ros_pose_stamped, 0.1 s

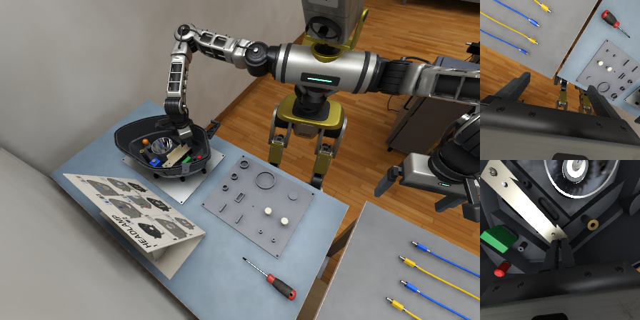R 271 -470 94, -1 0 -100, -73 -69 1, 7. L 459 240 366, 0 0 -100, 0 -100 0, 110. Base. Camera 763 -15 836, -52 -23 -82, -32 94 -7
right_pose: {position: {x: 0.2708, y: -0.4699, z: 0.0941}, orientation: {x: 0.919, y: -0.395, z: -0.002, w: 0.003}}
right_gripper: {position: 0.0074}
left_pose: {position: {x: 0.4591, y: 0.2399, z: 0.3656}, orientation: {x: -1.000, y: 0.000, z: 0.000, w: 0.000}}
left_gripper: {position: 0.1100}
base: {forward: 0.0000, left: 0.0000, turn_left: 0.000}

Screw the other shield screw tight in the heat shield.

right_pose: {position: {x: 0.2729, y: -0.4685, z: 0.0941}, orientation: {x: 0.798, y: -0.603, z: -0.003, w: 0.002}}
right_gripper: {position: 0.0000}
left_pose: {position: {x: 0.4591, y: 0.2395, z: 0.3661}, orientation: {x: -1.000, y: 0.000, z: 0.000, w: 0.000}}
